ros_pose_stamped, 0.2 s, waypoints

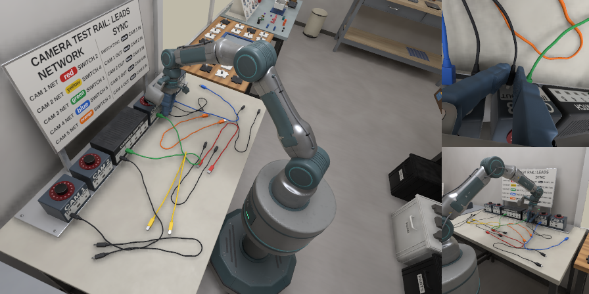R 559 -363 46, 10 23 -97, 37 90 25, 11. Base. Camera 483 512 842, -16 -65 -74, -98 5 17
pose: {position: {x: 0.5588, y: -0.3629, z: 0.0462}, orientation: {x: 0.191, y: 0.974, z: 0.122, w: 0.026}}
gripper: {position: 0.0110}
base: {forward: 0.0000, left: 0.0000, turn_left: 0.000}

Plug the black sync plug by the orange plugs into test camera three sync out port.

pose: {position: {x: 0.5639, y: -0.3649, z: 0.0463}, orientation: {x: 0.193, y: 0.973, z: 0.122, w: 0.028}}
gripper: {position: 0.0000}
base: {forward: 0.0001, left: -0.0001, turn_left: 0.000}
